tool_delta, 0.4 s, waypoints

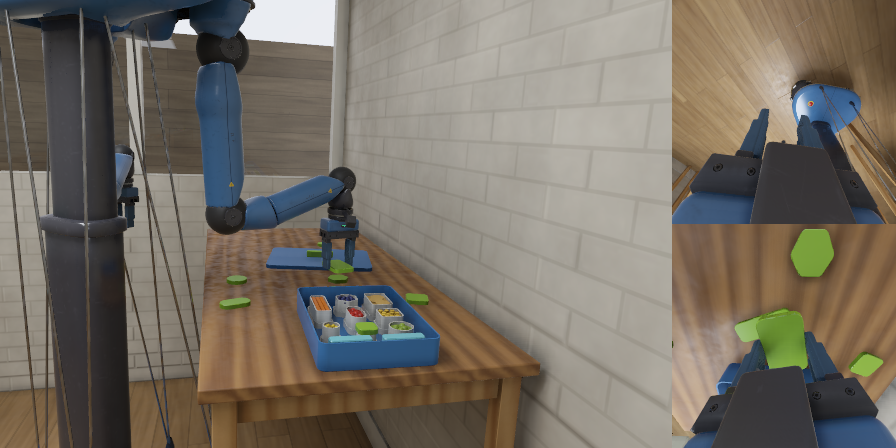R 18 348 1309, -1 100 1, 88 0 47, 57. L -697 326 1638, 0 100 0, 90 0 -44, 42. Base. Camera 434, 1 18 98, 100 -4 0

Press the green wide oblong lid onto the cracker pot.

R356510500500498526490 L500500500 B500500500
